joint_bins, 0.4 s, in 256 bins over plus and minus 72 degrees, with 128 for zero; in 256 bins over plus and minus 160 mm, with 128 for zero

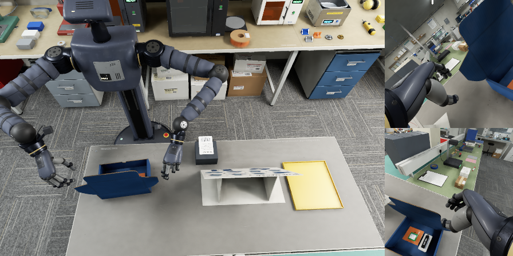R joints 83 45 -70 97 75 -61 60, 619 -116 340, -4 50 -87, 100 3 -2, 34, tips 15 24 124, 21 72 125, 4 73 125, -13 73 122, -28 75 109. L joints 73 69 -89 113 29 -29 58, 587 250 203, 37 -14 -92, -86 32 -40, 54, tips 15 -12 125, 23 -81 126, 7 -82 125, -10 -40 66, -22 -39 59. Torso joints 749. Base. Camera 1018 316 1186, -55 6 -83, 10 99 0

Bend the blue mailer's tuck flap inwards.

128 125 128 127 126 128 130 95 128 128 128 128 128 128 128 128 128 128 128 128 128 128 128 126 126 129 125 125 130 130 145 128 128 128 128 128 128 128 128 128 128 128 128 128 128 128 128 128 128 128
